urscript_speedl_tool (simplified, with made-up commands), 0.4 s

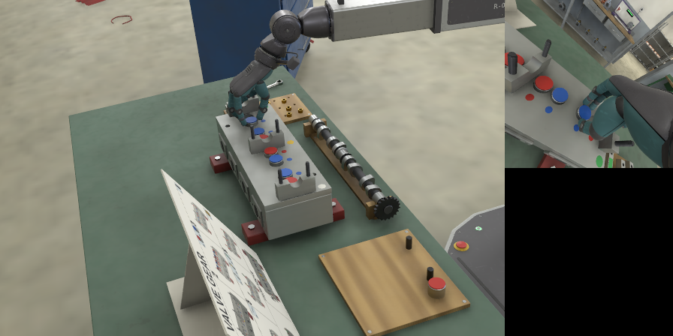R -90 742 1353, 0 100 0, -96 0 -29, 27, tips 14 26 122, 24 69 123, 6 68 123, -8 28 64, -17 31 56. Base. Camera 850, -6 55 83, 99 12 0

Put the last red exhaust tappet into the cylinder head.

speedl(in_tool([0.028, -0.008, -0.066, 0.00, -0.02, 0.00]), a=5)
rq_move(143)
set_thumb([0.002, -0.019, 0.000])
set_index([0.000, 0.014, 0.000])
set_middle([0.000, 0.019, 0.001])
set_ring([0.000, 0.002, 0.014])
set_little([-0.002, 0.000, 0.014])
set_base([0.000, 0.000, 0.000])
